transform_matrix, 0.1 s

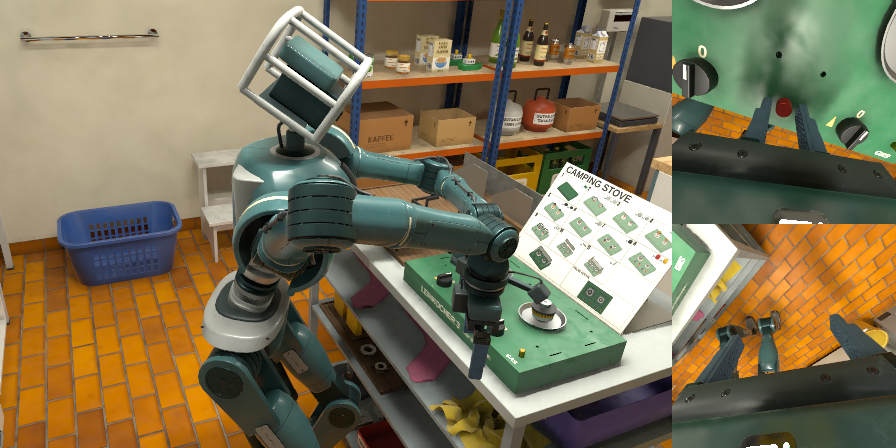R 389 -304 1036, 0 0 -100, 0 -100 0, 110. L 430 52 903, 0 0 -100, 63 -77 -1, 31. Base. Camera 232 -1126 1662, -9 89 -45, 99 12 4
right matrix: 1.000 0.000 0.000 0.389 0.000 -1.000 0.000 -0.304 0.000 0.000 -1.000 1.036; gripper: 0.110
left matrix: 0.774 0.633 -0.004 0.430 0.633 -0.774 0.005 0.052 0.000 -0.006 -1.000 0.903; gripper: 0.031
base: 0.000 0.000 0.000

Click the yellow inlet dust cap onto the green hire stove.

left matrix: 0.775 0.632 -0.006 0.429 0.632 -0.775 0.006 0.053 -0.001 -0.008 -1.000 0.921
